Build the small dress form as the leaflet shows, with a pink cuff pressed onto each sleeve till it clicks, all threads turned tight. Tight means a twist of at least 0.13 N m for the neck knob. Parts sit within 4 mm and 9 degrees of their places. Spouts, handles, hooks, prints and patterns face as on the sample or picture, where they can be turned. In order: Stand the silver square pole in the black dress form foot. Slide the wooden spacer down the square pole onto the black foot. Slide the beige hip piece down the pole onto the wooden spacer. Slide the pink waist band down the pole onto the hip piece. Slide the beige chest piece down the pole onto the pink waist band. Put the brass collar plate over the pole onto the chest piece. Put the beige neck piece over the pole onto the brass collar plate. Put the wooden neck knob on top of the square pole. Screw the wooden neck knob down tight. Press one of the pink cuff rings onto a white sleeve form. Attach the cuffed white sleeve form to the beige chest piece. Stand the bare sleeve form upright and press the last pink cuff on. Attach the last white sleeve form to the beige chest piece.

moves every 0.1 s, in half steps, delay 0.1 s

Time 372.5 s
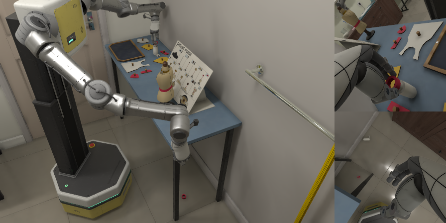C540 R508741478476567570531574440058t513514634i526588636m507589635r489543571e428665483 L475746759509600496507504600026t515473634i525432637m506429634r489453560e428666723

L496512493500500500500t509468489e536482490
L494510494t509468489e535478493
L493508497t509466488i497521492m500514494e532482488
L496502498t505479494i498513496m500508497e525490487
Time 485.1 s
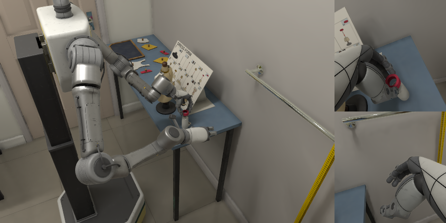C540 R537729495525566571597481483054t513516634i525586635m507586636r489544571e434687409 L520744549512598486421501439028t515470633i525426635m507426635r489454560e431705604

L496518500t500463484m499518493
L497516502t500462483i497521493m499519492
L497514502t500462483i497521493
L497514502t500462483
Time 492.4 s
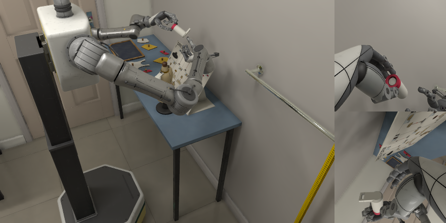C540 R525679617465451580479587545058t513514634i525588635m507588635r489544571e511674483 L506663640573534440439572466027t515470634i526427636m507427635r489454560e370686668

L499500491500502500500t500480494
Lt500480494m500510496
R498496497 L498498497t500480494
Lt500480494
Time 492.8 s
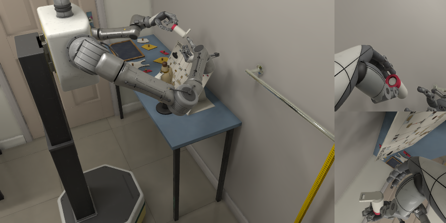C540 R525679617465451580479587545058t513514634i525588635m507588635r489544571e511674483 L506663639572534439439572467027t515470634i526427636m507427635r489454560e370686668

Lt500480494
R497498502 Lt500480494
R493496511504498502500 Lt500480494
R487488524 Lt500480494
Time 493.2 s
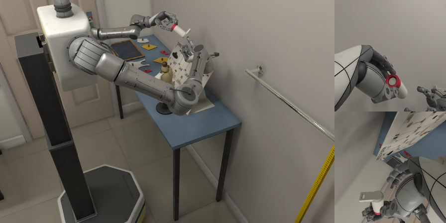C540 R525678618465450579478586545058t513514634i525588635m507588635r489544571e510674484 L506663639572534439439572467027t515471634i526427636m507427635r489454560e370686668

R480480537504498502500 Lt500480494
R479474543t501504500i500497500m500496500 Lt500480494
R482474536t501505500i500495500m500495500 Lt500480494
R485478525t501505500i500495500m500495500 Lt500480494
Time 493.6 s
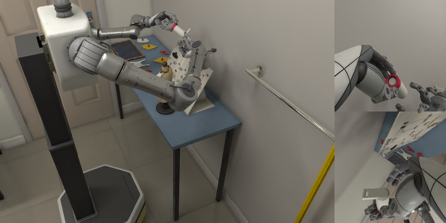C540 R521674626465448578477585547054t513516634i525586635m507586636r489544571e511674490 L506663639572534439439572467027t515471634i526427636m507427635r489454560e370686668

R490482515t500501500i500499500m500499500 Lt500480494
R493488509t500507499i500497499m500496499r500500499 Lt500480494
Rt500502500i500498500m500499500r500499500 Lt500480494
Rt500504500i500497500m500497500 Lt500480494
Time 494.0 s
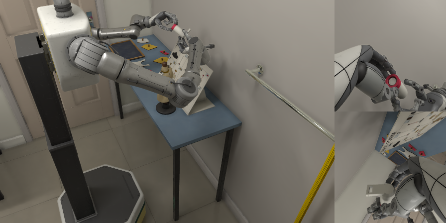C540 R520672629465448578477586546043t514522634i525581635m507581635r489544571e512672493 L506663639572534439439572467027t515471634i526427636m507427635r489454560e370686668

Rt500499500i500500501m500499500 Lt500480494
Rt500503500i500497500m500496500 Lt500480494
Rt501503500i500495500m500495500 Lt500480494
Ri500494500m500495500 Lt500480494
Rt501503500i500495500m500495500 Lt500480494
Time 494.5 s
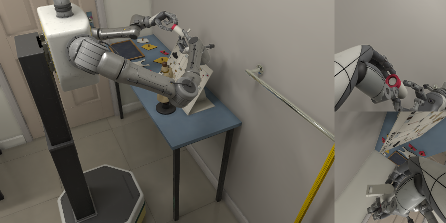C540 R520672629465448578477586546036t514524634i525577635m507576635r489543571e512672493 L506663639572534439439572467027t515471634i526427636m507427635r489454560e370686668

Rt500503500i500495500m500495500 Lt500480494
Ri500494500m500495500 Lt500480494
Ri500498499m500499499 Lt500480494
Rt501510498i499497498m500497498r500501498 Lt500480494
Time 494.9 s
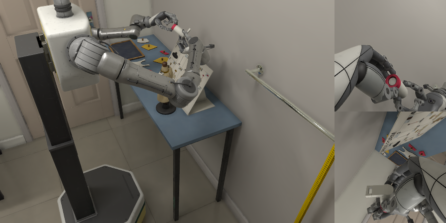C540 R520672629465448578477586546031t514525634i526572636m507572636r489543571e512672493 L506663639572534439439572467027t515470634i526427636m507427635r489454560e370686668

Rt501517496i499494498m499494497r500500497 Lt500480494
Rt501517496i499492499r500500497 Lt500480494
Rt501516496i499491498m500492498r500500497 Lt500480494
Rt501516496i499490498r500500497 L498496497502500499500t500480494
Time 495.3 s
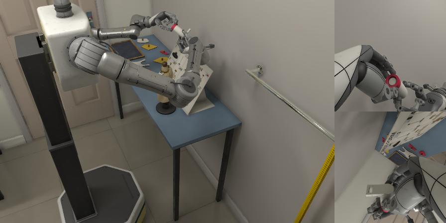C540 R520672629465448578477586546029t515527634i526573636m506572635r489543568e512672493 L506663639572534439439572467027t515470634i526427636m507427635r489454560e370686668

Rt501516496r500500497 Lt500480494
Rt501516496r500501497 Lt500480494
Rt501516496m499492497r500501497 Lt500485496i499507498m499508498
Rt501517496r500501497 Lt500495499i500502499m500503499
